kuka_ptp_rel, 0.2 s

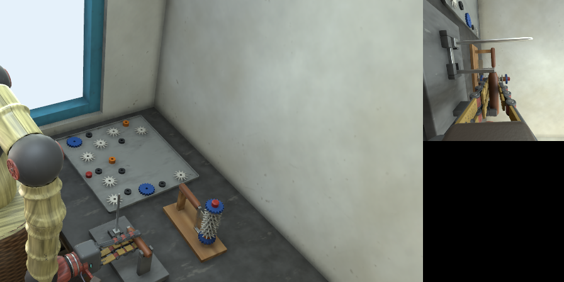R joints 80 18 77 92 -83 -89 -97, 357 -264 123, 100 5 -4, 4 0 100, 22. Torso joints 286. Base. Camera -175 -1085 1295, 53 58 -62, 81 -56 17

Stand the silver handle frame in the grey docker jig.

GRIP(45.6)
